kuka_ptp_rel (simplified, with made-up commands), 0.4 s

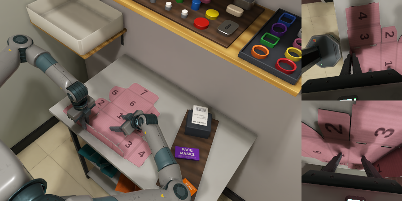R joints 60 33 -75 97 -87 54 -41, 592 8 20, -2 70 -71, -100 -3 0, 80. L joints 85 32 -100 123 -101 83 5, 467 109 44, 0 1 -100, 100 3 0, 8. Torso joints 680. Base. Camera 88 -530 1142, 51 35 -78, 62 -78 6

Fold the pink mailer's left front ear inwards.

R: PTP_REL {A1 2.51, A2 -0.16, A3 0.31, A4 -0.10, A5 0.36, A6 2.34, A7 1.57}
R: GRIP(40.7)
L: PTP_REL {A1 -0.01, A2 0.01, A3 0.05, A4 0.38, A5 -0.14, A6 0.07, A7 0.38}
L: GRIP(0.0)
SET_base({forward 0.0, left 0.1, turn_left -0.07})
